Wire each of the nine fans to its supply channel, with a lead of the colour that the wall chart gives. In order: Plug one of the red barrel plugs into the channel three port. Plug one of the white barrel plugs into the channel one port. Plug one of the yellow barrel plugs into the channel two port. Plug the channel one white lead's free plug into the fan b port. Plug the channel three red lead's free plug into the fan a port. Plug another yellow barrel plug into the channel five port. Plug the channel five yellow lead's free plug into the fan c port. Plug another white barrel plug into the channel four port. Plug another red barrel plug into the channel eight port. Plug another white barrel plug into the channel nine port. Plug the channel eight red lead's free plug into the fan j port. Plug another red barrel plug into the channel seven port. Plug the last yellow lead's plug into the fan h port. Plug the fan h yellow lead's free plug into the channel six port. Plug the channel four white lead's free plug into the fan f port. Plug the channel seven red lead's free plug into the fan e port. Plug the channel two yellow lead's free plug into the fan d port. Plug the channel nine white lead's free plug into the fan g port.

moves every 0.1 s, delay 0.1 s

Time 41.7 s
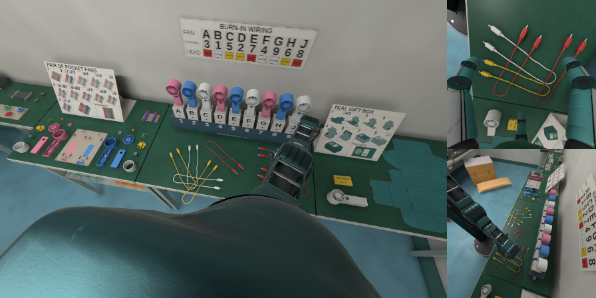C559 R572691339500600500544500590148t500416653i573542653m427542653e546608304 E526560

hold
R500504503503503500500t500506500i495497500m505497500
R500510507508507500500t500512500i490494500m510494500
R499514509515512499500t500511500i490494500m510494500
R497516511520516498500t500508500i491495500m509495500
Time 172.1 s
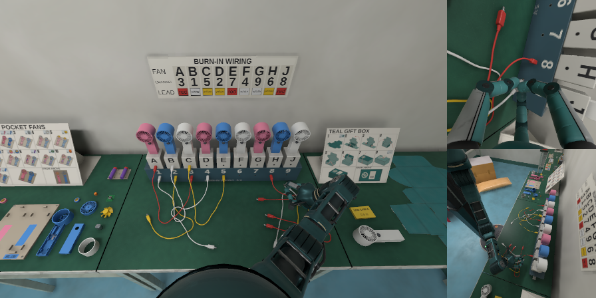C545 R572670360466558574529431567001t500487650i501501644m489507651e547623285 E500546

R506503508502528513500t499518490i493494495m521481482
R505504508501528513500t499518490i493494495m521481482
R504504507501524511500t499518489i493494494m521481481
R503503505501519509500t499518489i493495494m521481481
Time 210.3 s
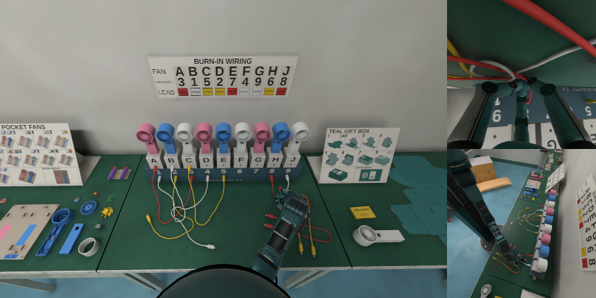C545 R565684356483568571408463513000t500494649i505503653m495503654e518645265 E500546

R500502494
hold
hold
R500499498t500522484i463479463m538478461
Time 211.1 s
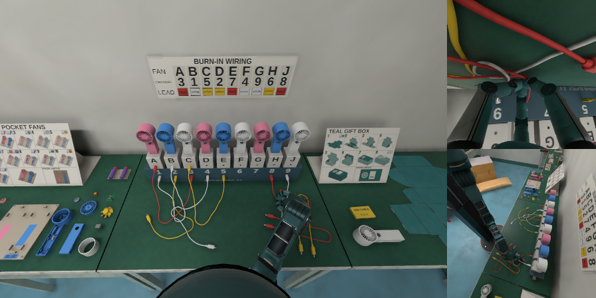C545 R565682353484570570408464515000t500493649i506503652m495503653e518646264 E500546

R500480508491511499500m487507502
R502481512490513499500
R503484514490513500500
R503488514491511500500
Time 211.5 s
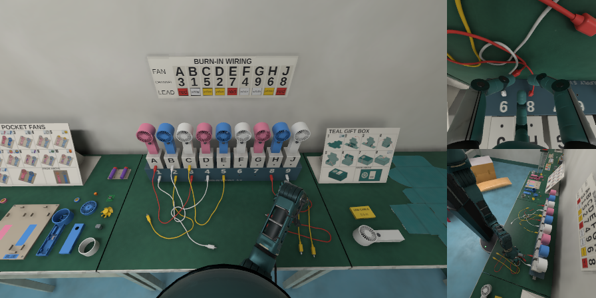C545 R566675356496578563411468534028t500477653i519511652m481511652e519643272 E500546

R502492513493508499500
R501496508
R501499502499501500500
hold
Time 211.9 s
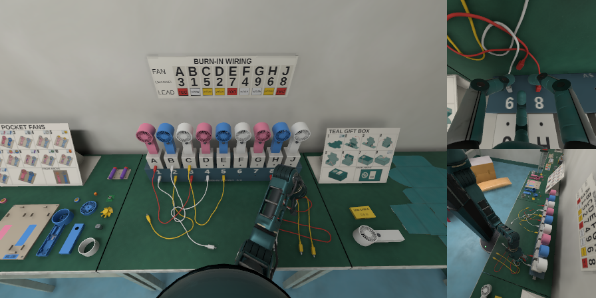C545 R567671361504584555416473547029t500477653i520511652m480511652e521638281 E500546

hold
hold
R497502504504503499500
R496505507508507499500
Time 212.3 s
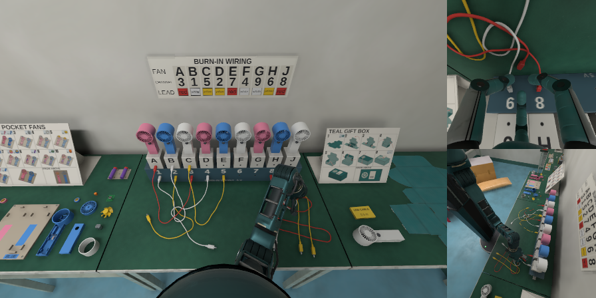C545 R567671361503584555416472547029t500477653i520511652m480511652e521638282 E500546

R496511508511510498500
R498516506513511498500
R500519504511509498500
R501520502507506499500
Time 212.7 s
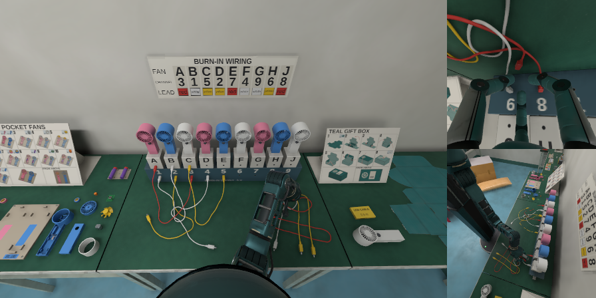C545 R566675364513574566422467553029t500477653i520511652m480511652e517641277 E500546

R502517500504503500500
R503513499
R503509499
R501507499
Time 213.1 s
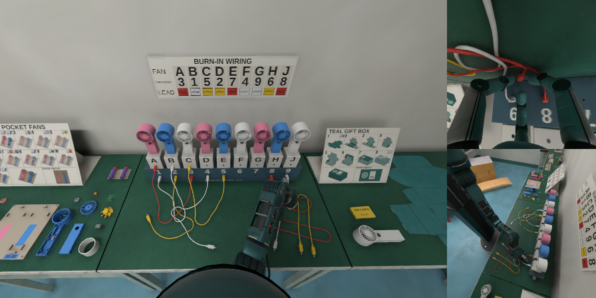C545 R567682365518569570425463555029t500477653i520511652m480511652e516643275 E500546

R500505500
R499505500499500500500
Rt500497501
Rt500501501i499499501m502499500
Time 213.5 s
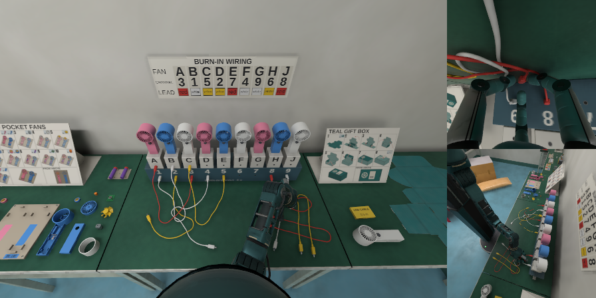C545 R568683365518569570425464555027t500479652i519511652m480511652e516643275 E500546

Rt500503501i497498500m504498500
Rt500503501i496498500m504498500
Rt500503500i496498500m504497500
Rt500505498i493496497m508496497
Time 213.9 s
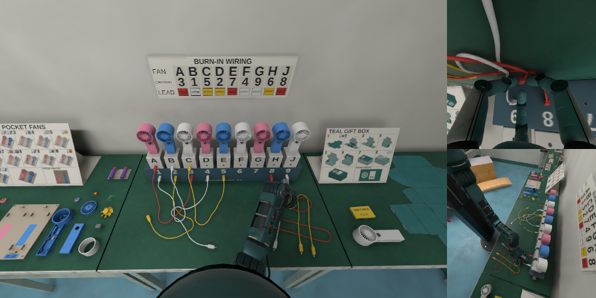C545 R568683365518569570425464555020t500483652i516509652m483510652e516643275 E500546

Rt500516492i479488487m522488487
R500501499t500523486i471483478m529483478
R500496498t500526483i468481473m526485477
R500490496t500526483i467481472m522488481
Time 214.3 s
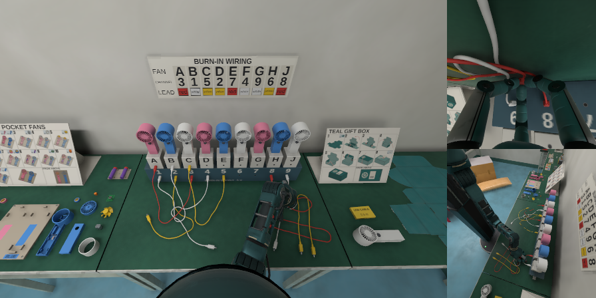C545 R568683365518569570425464555003t500488650i512507651m497502645e516643275 E500546

R500482494
R500478493t500522487i473484479m514492489
R500484495t500519489i476486483m511494492
hold
